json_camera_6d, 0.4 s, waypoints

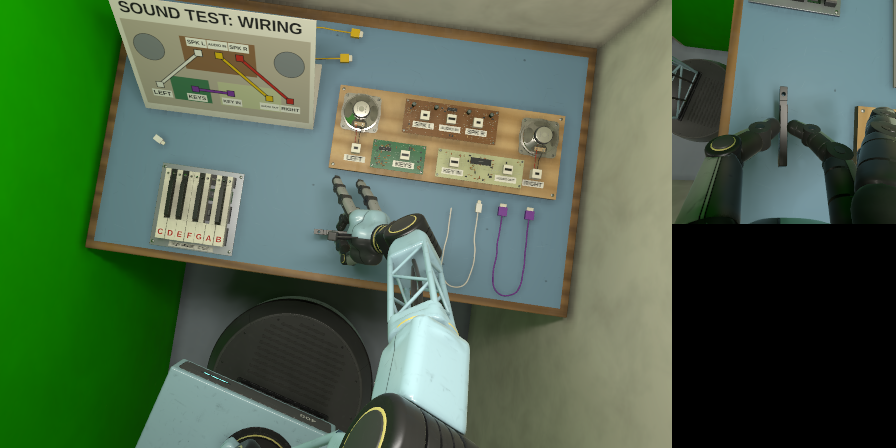R 14 21 1121, -44 -5 90, 11 -99 0, 8, tips 0 -17 176, 30 116 165, 0 14 178, -30 116 164. Base. Camera 1205, -1 -7 -100
{"arm": {"position": [0.014, 0.021, 1.121], "rotation": [-0.891, -0.100, -0.443, 0.110, -0.994, 0.003], "gripper": 0.008, "thumb": [0.000, -0.017, 0.176], "index": [0.030, 0.116, 0.165], "middle": [0.000, 0.014, 0.178], "ring": [-0.030, 0.116, 0.164]}, "base": [0.000, 0.000, 0.000]}

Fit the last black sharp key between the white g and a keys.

{"arm": {"position": [-0.070, 0.001, 1.106], "rotation": [-0.822, -0.485, -0.297, 0.510, -0.860, -0.006], "gripper": 0.000, "thumb": [0.000, -0.015, 0.176], "index": [0.030, 0.120, 0.161], "middle": [0.000, 0.010, 0.177], "ring": [-0.030, 0.116, 0.164]}, "base": [0.000, 0.000, 0.000]}
